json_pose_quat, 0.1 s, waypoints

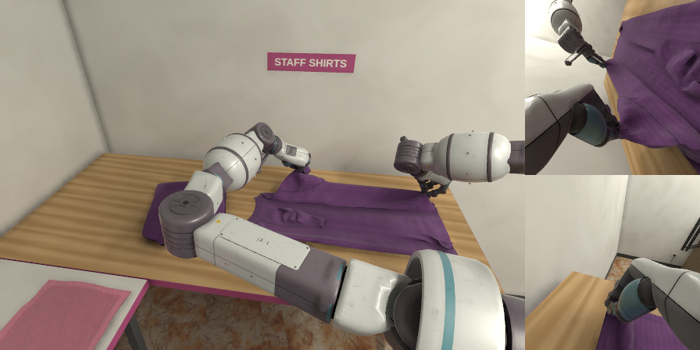R 844 117 873, 42 4 -91, 16 -99 3, 0, tips 19 52 153, 30 61 154, 4 63 154. L 760 587 927, 66 6 -75, -14 99 -4, 0, tips 20 -52 153, 31 -67 156, 6 -55 151. Base. Camera -284 340 1573, 79 30 -54, 34 -94 -2
{"right": {"position": [0.844, 0.117, 0.873], "rotation": [0.002, -0.973, -0.081, -0.217], "gripper": 0.000, "thumb": [0.019, 0.052, 0.153], "index": [0.030, 0.061, 0.154], "middle": [0.004, 0.063, 0.154]}, "left": {"position": [0.760, 0.587, 0.927], "rotation": [0.356, -0.074, 0.931, 0.005], "gripper": 0.000, "thumb": [0.020, -0.052, 0.153], "index": [0.031, -0.067, 0.156], "middle": [0.006, -0.055, 0.151]}, "base": [0.000, 0.000, 0.000]}

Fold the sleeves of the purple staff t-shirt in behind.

{"right": {"position": [0.847, 0.117, 0.873], "rotation": [0.002, -0.972, -0.082, -0.220], "thumb": [0.026, 0.084, 0.138], "index": [0.029, 0.040, 0.144], "middle": [0.007, 0.052, 0.149]}, "left": {"position": [0.764, 0.588, 0.927], "rotation": [0.360, -0.074, 0.930, 0.007], "thumb": [0.023, -0.068, 0.147], "index": [0.029, -0.051, 0.150], "middle": [0.007, -0.055, 0.152]}}
